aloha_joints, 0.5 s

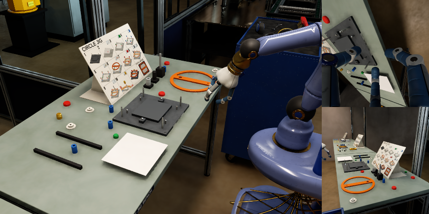R joints 5 -18 33 121 -4 50 -97, 394 160 142, 46 0 -89, -54 80 -28, 50, tips 0 -39 147, 25 15 147, -26 15 147. Torso joints 376. Base. Camera 126 1196 747, 37 -76 -53, -90 -44 0
[0.095, -0.320, 0.573, 2.114, -0.066, 0.870, -1.697, 0.35, 0.000, -0.039, 0.147, 0.025, 0.015, 0.147, -0.026, 0.015, 0.147, 0.376, 0.000, 0.000, 0.000]

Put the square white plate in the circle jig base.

[0.182, -0.243, 0.930, 2.119, -0.367, 0.725, -1.423, 0.17, 0.000, -0.025, 0.146, 0.014, 0.008, 0.145, -0.014, 0.008, 0.145, 0.376, 0.000, 0.000, 0.000]
